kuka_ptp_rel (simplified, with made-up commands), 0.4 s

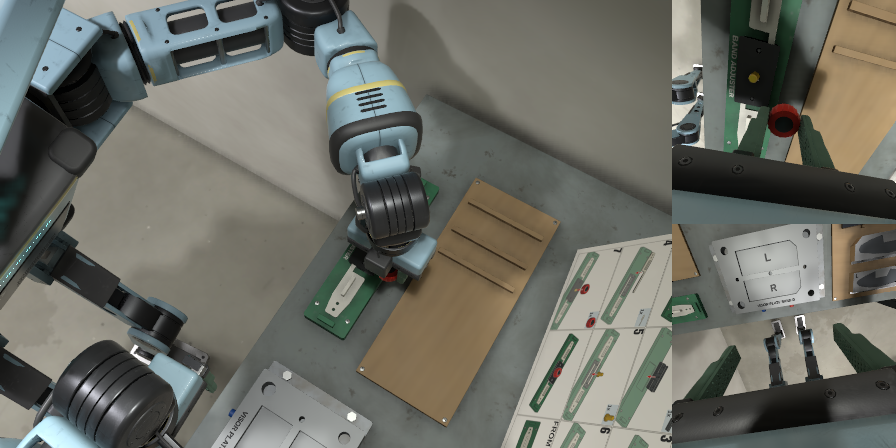R joints 141 21 -86 101 -67 98 -97, 430 -47 258, 0 0 -100, 0 -100 0, 110. L joints 114 54 -88 102 -93 89 135, 516 298 60, 1 0 -100, 100 -5 1, 35. Torso joints 386. Base. Camera 653 -46 1044, -22 34 -91, 87 48 -3

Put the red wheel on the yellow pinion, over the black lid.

L: PTP_REL {A1 -1.96, A2 7.96, A3 0.04, A4 7.18, A5 -0.91, A6 -1.43, A7 -1.25}
L: GRIP(24.8)
